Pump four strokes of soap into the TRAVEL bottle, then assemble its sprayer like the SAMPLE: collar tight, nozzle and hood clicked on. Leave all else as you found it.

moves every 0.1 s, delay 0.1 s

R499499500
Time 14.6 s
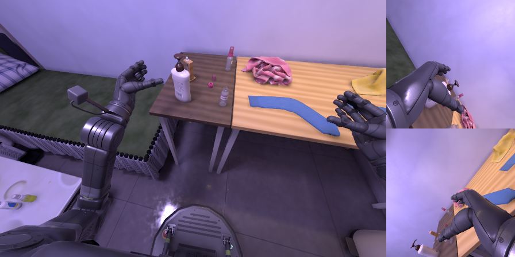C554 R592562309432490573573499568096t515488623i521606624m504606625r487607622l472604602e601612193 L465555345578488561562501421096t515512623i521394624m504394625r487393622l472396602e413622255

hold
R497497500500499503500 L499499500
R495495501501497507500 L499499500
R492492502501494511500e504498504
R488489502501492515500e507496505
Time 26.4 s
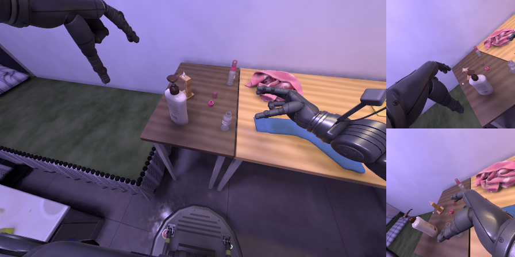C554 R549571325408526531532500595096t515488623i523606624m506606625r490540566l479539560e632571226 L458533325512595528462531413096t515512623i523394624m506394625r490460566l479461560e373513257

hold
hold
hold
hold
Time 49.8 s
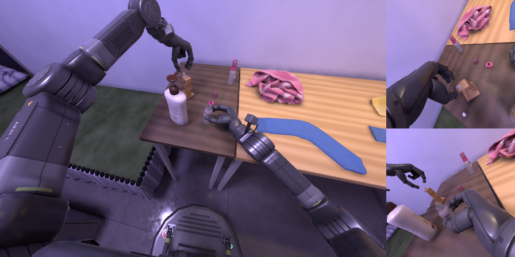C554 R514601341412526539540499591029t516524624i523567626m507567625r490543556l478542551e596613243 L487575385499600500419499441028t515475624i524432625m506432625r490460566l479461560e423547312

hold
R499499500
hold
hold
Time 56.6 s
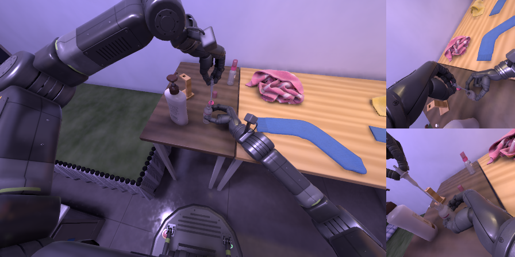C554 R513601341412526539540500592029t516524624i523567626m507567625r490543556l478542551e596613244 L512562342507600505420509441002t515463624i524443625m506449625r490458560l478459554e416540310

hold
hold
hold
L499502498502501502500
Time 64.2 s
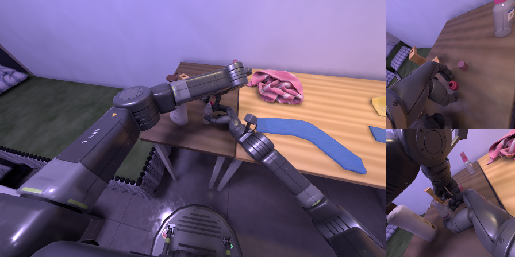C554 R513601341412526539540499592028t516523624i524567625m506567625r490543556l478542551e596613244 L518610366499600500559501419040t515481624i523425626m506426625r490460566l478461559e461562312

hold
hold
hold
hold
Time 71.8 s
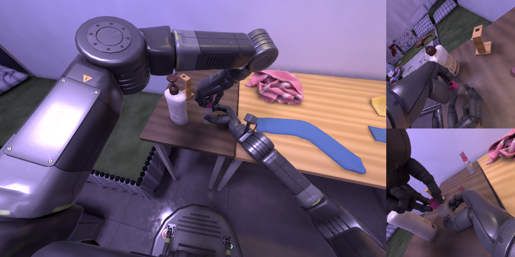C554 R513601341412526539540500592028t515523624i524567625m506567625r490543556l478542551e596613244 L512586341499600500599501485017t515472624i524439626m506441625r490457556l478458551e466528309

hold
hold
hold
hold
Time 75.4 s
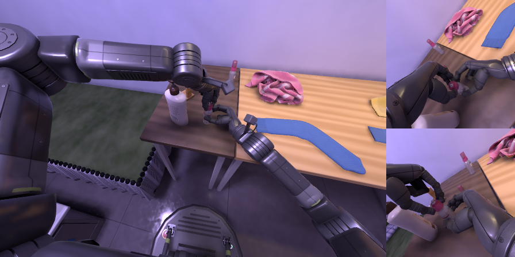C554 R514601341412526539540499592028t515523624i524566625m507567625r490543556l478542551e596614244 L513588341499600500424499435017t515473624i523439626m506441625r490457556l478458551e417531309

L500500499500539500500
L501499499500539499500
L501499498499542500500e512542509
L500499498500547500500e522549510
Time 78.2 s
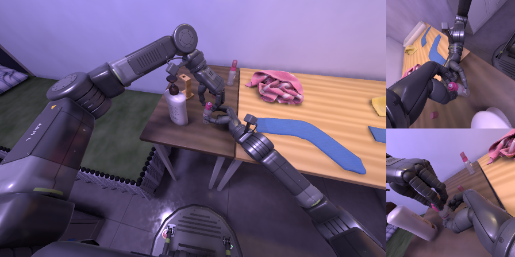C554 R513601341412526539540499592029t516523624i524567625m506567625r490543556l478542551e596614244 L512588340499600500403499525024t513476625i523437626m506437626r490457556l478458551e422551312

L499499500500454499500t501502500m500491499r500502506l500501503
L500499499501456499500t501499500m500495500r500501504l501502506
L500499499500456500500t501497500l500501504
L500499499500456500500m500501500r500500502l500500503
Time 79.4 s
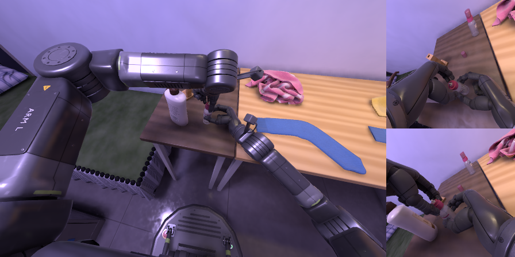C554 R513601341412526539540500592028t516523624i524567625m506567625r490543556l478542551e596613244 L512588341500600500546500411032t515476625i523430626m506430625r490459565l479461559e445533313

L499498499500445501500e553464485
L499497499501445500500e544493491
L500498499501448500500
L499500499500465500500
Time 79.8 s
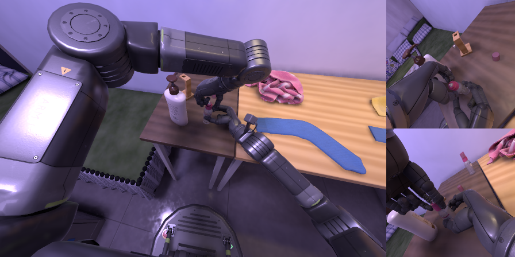C554 R513601341412526539540499592028t516523624i524567625m506567625r490543556l478542551e595614244 L512588341500600500596500473032t515476625i523430626m506430625r490460566l478461560e464528310

L499500499500486500500
Rt501531490
hold
hold
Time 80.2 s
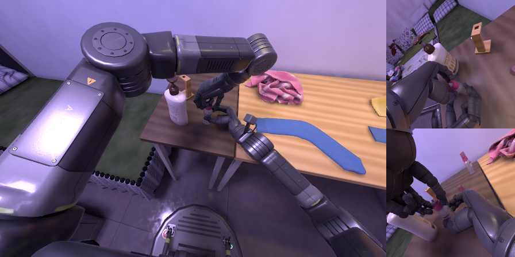C554 R513601341412526539540500592028t516523624i524567625m506567625r490543556l478542551e596614244 L512588341500600500599500486032t515476625i523430626m506430625r490460566l478461560e466530310

L499499500
hold
hold
hold
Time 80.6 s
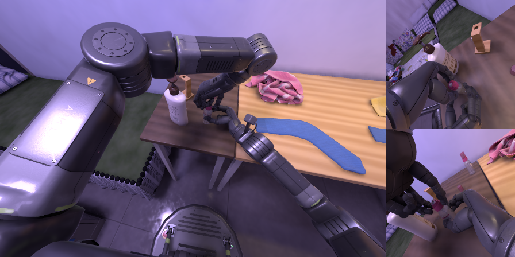C554 R513601341412526539540500592029t516523624i524567625m506567625r490543556l478542551e596614244 L512588341500600500599500485032t515476625i523430626m506430625r490460566l478461560e466530310

hold
Lt500494500i500506500m500505500
hold
Li500506500m500505500
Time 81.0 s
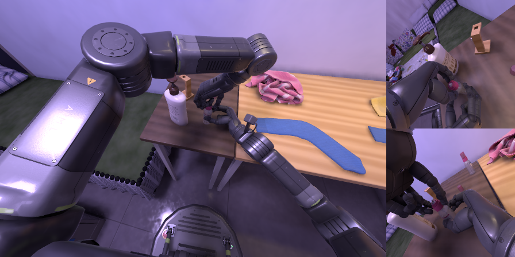C554 R513601341412526539540500592029t516523624i524567625m506567625r490543556l478542551e596614244 L512588341500600500599500485026t515474625i524433626m506432625r490460566l478461560e466530310

Lt500495500i500506500m500505500
Lt500500499i500501499m500505500
Li500501499m500505500
Lt500495499i500504499m500501500
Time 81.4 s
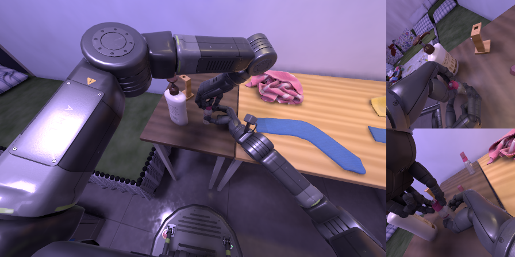C554 R513601341412526539540500592029t516523624i524567625m506567625r490543556l478542551e596614244 L512588341500600500599500485021t515473624i524436625m506438626r490460566l478461560e466530310

Lt501488498i499508499m500502499r500500499l501499498
Lt501484496i499509498m500504497r500500497
Ll501500497
L498499499500510500500r500500497l501500497
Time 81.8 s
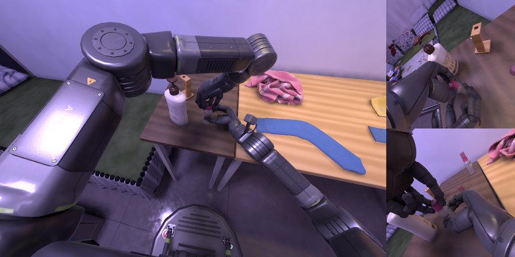C554 R513601341412526539540500592029t516523624i524567625m506567625r490543556l478542551e596614244 L512588341500600500599500485018t515471624i524437626m506438625r490460564l479460558e466530310

L498499499500532500500m500505498r500500497e480495504
L499499499500548500500i498509497r500500497l500500498
L499499499500553500500t502485496m500506498r500500497l500500498
L499499499499554500500t502483495i498510497l500500498e460489502
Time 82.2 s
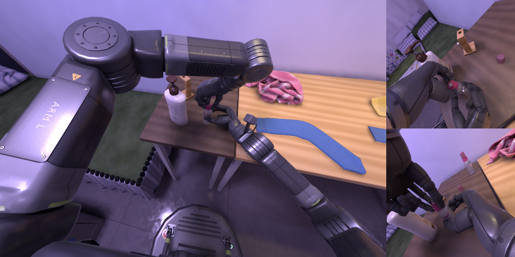C554 R513601341412526539540500591029t516523624i524567625m506567625r490543556l478542551e596614244 L512588341499600500579501438018t515470624i524437626m506438625r490460561l479461555e454527311

L499499499499554500500t502482494i498511496m500507497r500499497l500499498
L499499499500553500500l500499498e453497499
L499499499500554499500i498511497l500499498
L499499499499554500500e449508496
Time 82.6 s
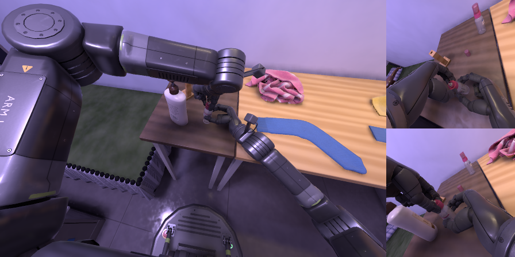C554 R514601341412526539540500591029t515523624i524567625m506567625r490543556l478542551e596613244 L512589341499600500509500400017t515470624i524437626m506438625r490459558l478460552e434525311

L499500499499554500500t501482495r500499499l500499499
L500499500499551499500e461513494
L500499499499546499500
L500500499499541499500i498512496r499498499
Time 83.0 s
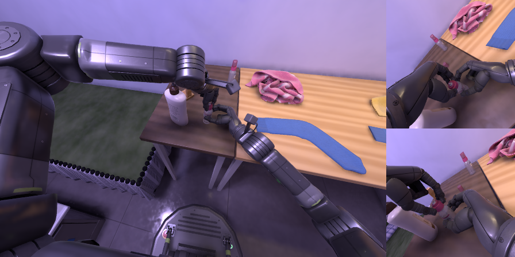C554 R514601341412526539540499592029t515523624i524567625m506567625r490543556l478542551e596613244 L512588341499600500436499423017t515470624i524437626m506438625r490459557l478459551e418530309

L500499499500539499500t501486496i498510497m500506498
L499499500500539500500t501488496i499509497m500505498
L500499500500539500500e504531506
L500499499500543500500e514545509
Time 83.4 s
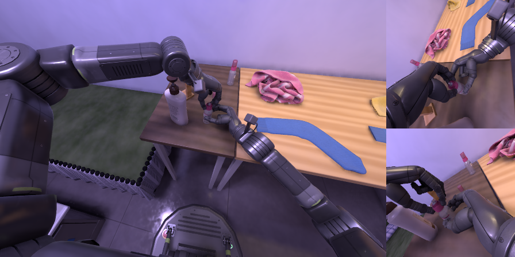C554 R513601341412526539540499592029t515523624i524566625m506567625r490543556l478542551e596613244 L512588341499600500402499479018t515470624i525437626m506438625r490457556l478458551e416540310

L499499499500547500500e526543510
L499500499500551500500
L500499498500552500500
Rt502532489m500490497 L501499498500538500500
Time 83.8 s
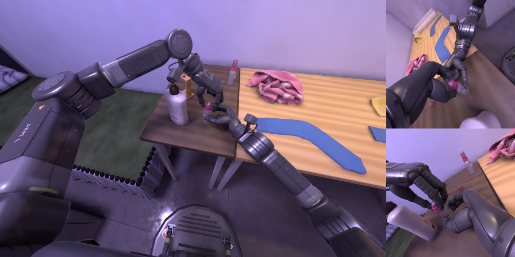C554 R513601341412526539540499592029t515523624i524566625m506567625r490543556l478542551e596614244 L512589341499600500409499542018t515470624i525437626m506438625r490457556l478458551e430553314

L500499498500516500500t502486497
L499499499500504500500t503484496i498509497m500506498
Lt503482495i498510497m500507497
Lt502485496i498509498m500506498
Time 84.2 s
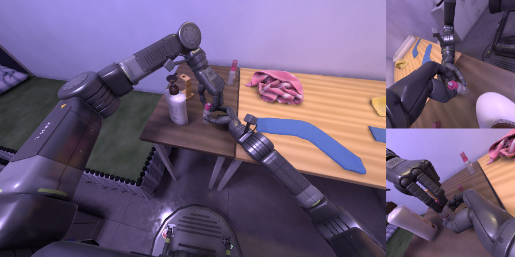C554 R513601341412526539540499592029t515523624i524566625m507567625r490543556l478542551e596614244 L512589341500600500422500563017t515470624i525438626m506438625r490457556l478458551e435553315

hold
Lt502487496i498508497m499505498
L499499499
hold
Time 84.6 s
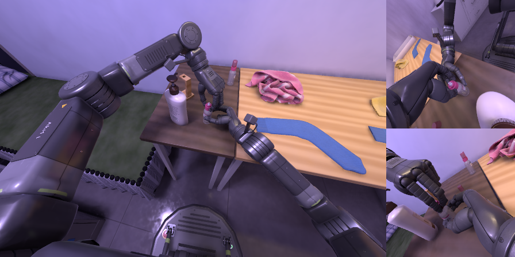C554 R513601341412526539540499592029t515523624i524566625m507567625r490543556l478542551e596614244 L512588341500600500422500563018t515470624i524437626m506438625r490457556l478458551e435553315

Lt502487497m500505498
hold
hold
hold
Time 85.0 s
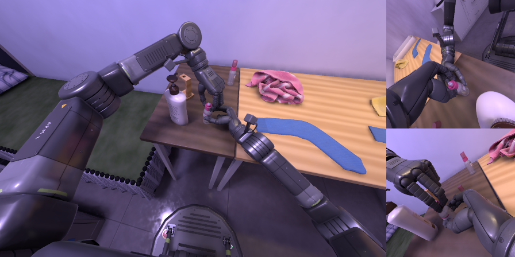C554 R513601341412526539540500592029t515523624i524566625m507567625r490543556l478542551e596614244 L512589341499600500422500563018t515471624i524437626m506438625r490457556l478458551e435553315

hold
Lt501492498i499505499m500503499
L500498499t500499500i500501500m500501500
L500497499t500501500i500499500m500499500
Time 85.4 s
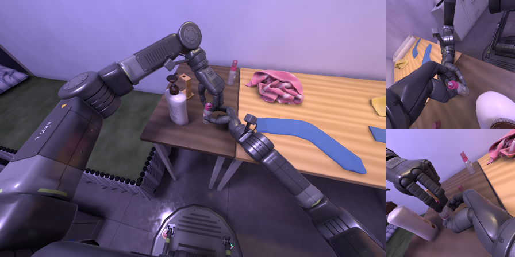C554 R513601341412526539540500592029t515523624i524566625m507567625r490543556l478542551e596614244 L512588341499600500422500563019t515471625i524437626m506438625r490457556l478458551e435553315

L499497499500496500500t500502500i500499500m500498500
L499498499501477500500t500502500i500498500m500498500
L498499499501458500500t500502500i500497500m500497500e460496493
L497499499500451500500t501504500i500494500m500495500r500501502l500501501
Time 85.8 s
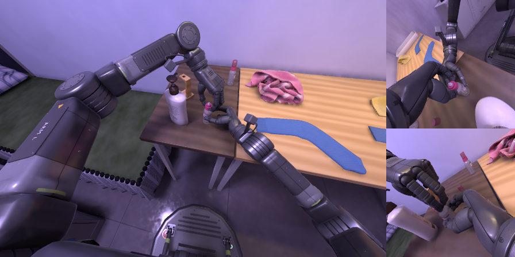C554 R513601341412526539540500592029t515523624i524567625m507567625r490543556l478542551e596613244 L512588341499600500406499534024t514474625i524434626m506435625r490457556l478458551e425552313

L498499499500452500500t501503500m500495500r500502506l500501503
Rt503531489m499489497 L500499499501454499500i500497500r500501504l501503504
L501499499501456499500r501503504l501501505
L501499498500457500500r501502504
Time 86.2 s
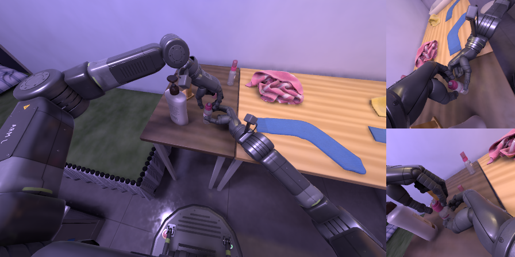C554 R513601341412526539540500592029t515523624i524567625m506567625r490543556l478542551e596613244 L512588341499600500406499466032t515476625i524430626m506430626r490459561l478461555e415547310

L500499499500455500500l500500503
L500499499500454499500r500500502
L500499500500451499500r500499501l500500502
L501499500500448500500r499499501
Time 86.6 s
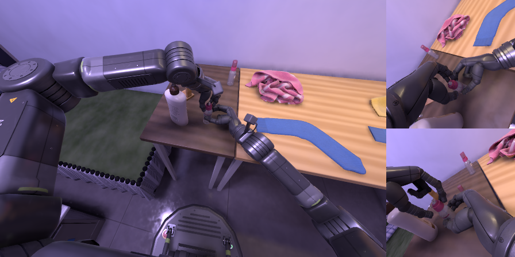C554 R514601341412526539540499592029t515524624i524567626m506567625r490543556l478542551e596613244 L511589340500600500442499419032t515477625i524430626m506430626r491461564l478461558e420542312

L501499500500447501500r500499501
L500500499500446501500r500500501e549492507
L500500499500446501500r500500501e551484503
L500499499500446501500e553471497
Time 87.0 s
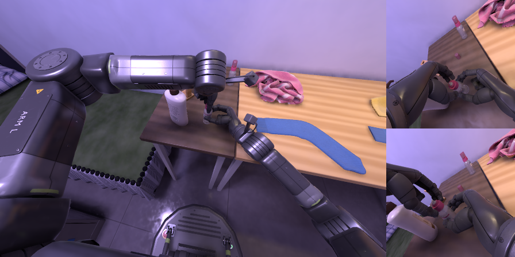C554 R513601341412526539540500592029t516524624i524567626m506567625r490543556l478542551e596614244 L512589341500600499518499402032t515477625i524430626m506430626r490460565l478461559e439537314

L500499498500446501500e553464491
L499498499501445501500e551466486
L499498500501445500500
L500497500501447500500
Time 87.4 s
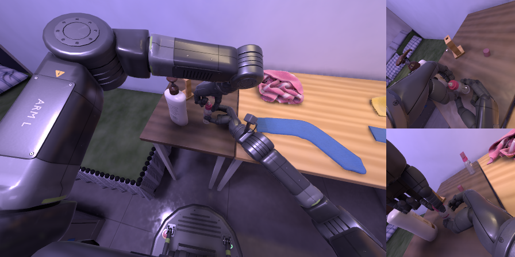C554 R513601341412526539540500592029t516524624i524567626m506567625r490543556l478542551e595614244 L511589341500600501589501455032t515477625i524430626m506430626r490460566l478461559e460526310

L499501499499464500500
hold
L498499499500498500500
hold
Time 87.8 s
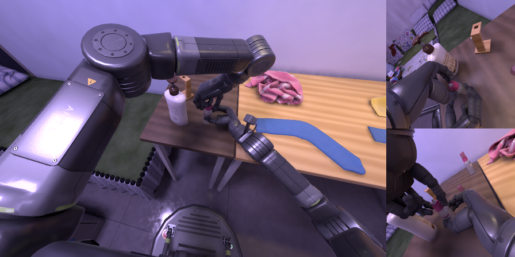C554 R513601341412526539540500592029t516524624i524567626m506567625r490543556l478542551e595614244 L512589341499600500599501485032t515477625i524430626m506430626r490460566l478461559e465530310

hold
hold
hold
hold
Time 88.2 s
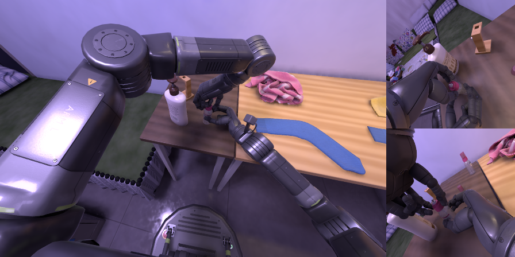C554 R513601341412526539540499592029t516524624i524567626m506567625r490543556l478542551e596614244 L512589341499600500599501485032t515477625i524430626m506430626r490460566l478461559e465531310

hold
Lt500496500i499506500m501504500
Lt500494500i499507500m501505500
Lt500494500i500507500m500505500
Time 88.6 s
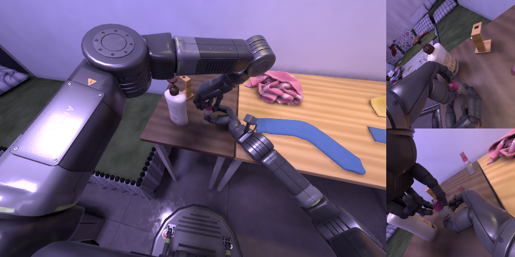C554 R513601341412526539540499592029t516524624i524567626m506567625r490543556l478542551e596614244 L512589341499600500599501485026t515474625i524434626m507433626r490460566l478461559e465531310

Lt500499500i500507500m500506500
Li500503499m500506499
Lm500506500
Lm500505500
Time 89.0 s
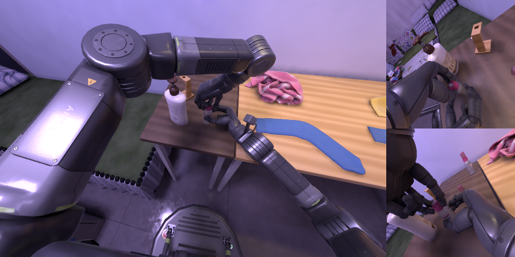C554 R513601341412526539540499592029t516524624i524567626m506567625r490543556l478542551e596614244 L512589341499600500599501485021t515475625i524438626m506439625r490460566l478461559e465530310

Lm500502500
Lt501486496i499506498m500504497r500500499l501500499
Lt502475492i498511496m499508495r500500497l501500497
L499499499500505500500t502473491i498513496m499510495
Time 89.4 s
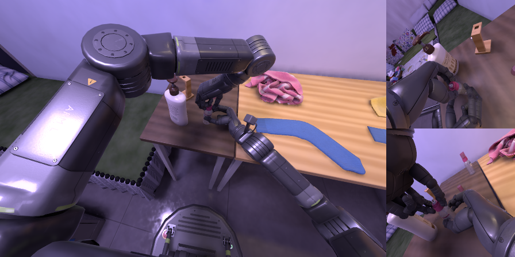C554 R513601341412526539540499592029t516524624i524567626m506567625r490543556l478542551e596614244 L512589341499600500599501485019t515473625i524438625m507441625r490460565l479461559e465531310

L499499499500525500500m499511495r500500497e486499504
L499499499500544499500t502475491i498514495r500500497l501500498
L499499499500552499500t502474491l501500498
L499499499500554500500t502473490i497515494m500512494r500500497l500500498e461485501
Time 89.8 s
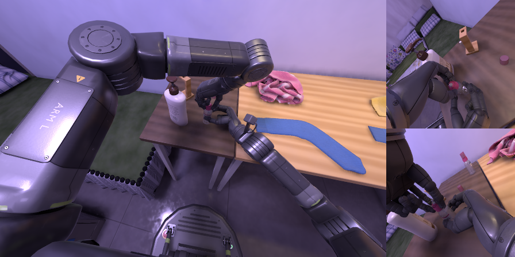C554 R513601341412526539540499592029t516524624i524567626m506567625r490543556l478542551e596614244 L511589341500600500577500436017t515471624i524438625m506441625r490460561l479460555e455528311

L499499499500555500500t502472490r500500497l500500498
L499499499499554500500l500500498
L499499499499553500500r500499498l500499498e451501498
L500499498499554499500
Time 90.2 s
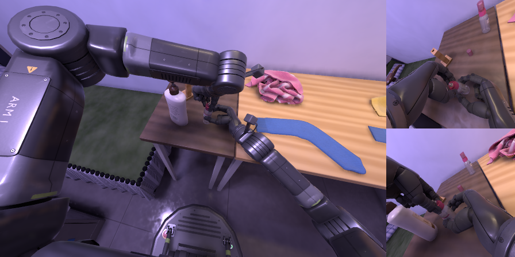C554 R513601341412526539540499592029t516523624i524567626m506567625r490543556l478542551e596613244 L512589341499600500505500400017t515471624i524438625m507440625r490460558l479460553e435525311

L500499498499553499500
L499500498499552499500m499514494r499499499l500499499e459514494
L499499498499547499500
L500499499499542499500
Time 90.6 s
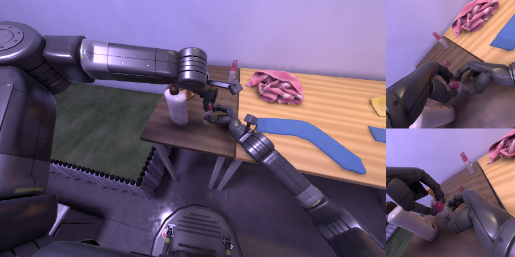C554 R513601341412526539540499592029t515523624i524566625m506567625r490543556l478542551e596614244 L512589341499600501434500425017t515471624i524438625m507440625r490459557l478459552e418530309

L500500499499540499500t502473490i498516494m499514493r500498499
L500500499498539500500
L500499498498538500500
L501499498498542500500e510541508
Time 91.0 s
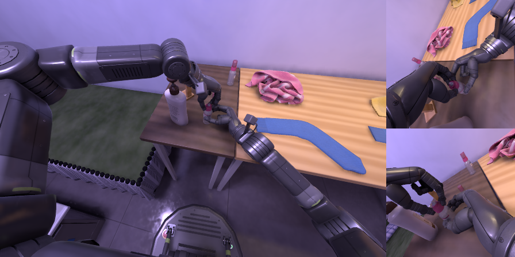C554 R513601341412526539540499592029t515522624i524565625m506566625r490543556l478542551e596614244 L512589341499600501403499474016t518471624i524437625m506442625r490457556l478459551e415538310

L500499498498546500500t499473490i497517494m499511494e522550510
R501500501500500500500 L499500498498549500500
L500499498499552500500
L500499497499544500500
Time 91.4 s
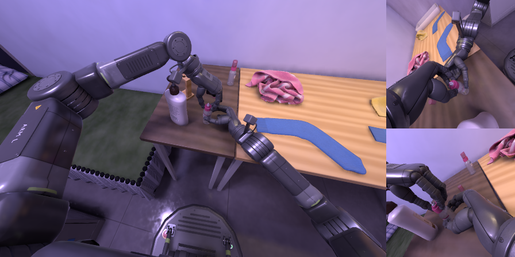C554 R513601341412526539540499591029t515521624i524565625m506566625r490543556l478542551e596614244 L512589341500600501411499545015t520470624i524437626m505443624r490457556l478459551e428553314

Ri498485495 L500499497499524500500t495474490m500509496
Lt492473490i497518494m501507497
hold
hold
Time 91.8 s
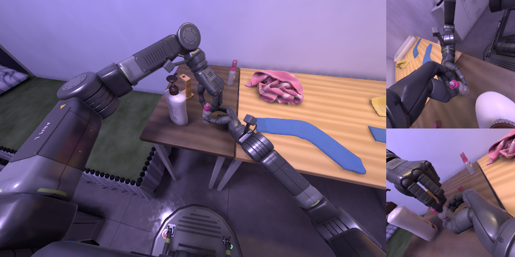C554 R513601341412526540541499591029t515521625i524564625m506565624r490543556l478542551e595614244 L512589341500600501422500562015t521471625i523437626m506445623r490457556l478459551e434553315

Lt490473489i498518493m500506497
hold
hold
Lt489473489
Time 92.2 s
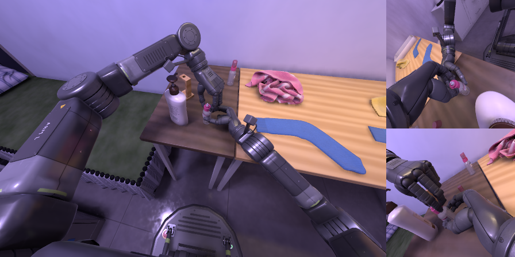C554 R513601341412526540541499591029t515521625i524564625m506565624r490543556l478542551e595614244 L512589341500600501422500562015t520471624i523437626m506445623r490457556l478459551e434553315

hold
Rm500492498
hold
hold
